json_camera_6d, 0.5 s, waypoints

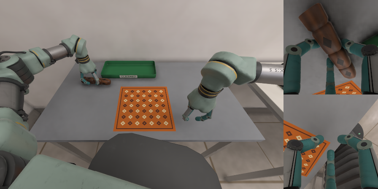R 213 89 479, 0 65 76, 1 76 -65, 34, tips 0 -25 147, 22 12 147, -22 12 147. L -314 -88 730, 0 65 76, 11 -75 65, 47, tips 0 32 148, 26 -16 147, -27 -17 147. Camera 519, 0 -66 -76
{"right": {"position": [0.213, 0.089, 0.479], "rotation": [1.000, -0.007, 0.002, 0.007, 0.756, -0.655], "gripper": 0.034, "thumb": [0.000, -0.025, 0.147], "index": [0.022, 0.012, 0.147], "middle": [-0.022, 0.012, 0.147]}, "left": {"position": [-0.314, -0.088, 0.730], "rotation": [-0.994, -0.079, 0.071, 0.106, -0.754, 0.648], "gripper": 0.047, "thumb": [0.000, 0.032, 0.148], "index": [0.026, -0.016, 0.147], "middle": [-0.027, -0.017, 0.147]}}

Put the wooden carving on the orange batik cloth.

{"right": {"position": [0.212, 0.090, 0.478], "rotation": [1.000, -0.007, 0.002, 0.007, 0.756, -0.655], "gripper": 0.034, "thumb": [0.000, -0.025, 0.146], "index": [0.022, 0.012, 0.147], "middle": [-0.022, 0.012, 0.147]}, "left": {"position": [-0.314, -0.082, 0.736], "rotation": [-0.994, -0.078, 0.071, 0.106, -0.755, 0.647], "gripper": 0.016, "thumb": [0.000, 0.007, 0.136], "index": [0.005, 0.000, 0.136], "middle": [-0.005, 0.000, 0.136]}}
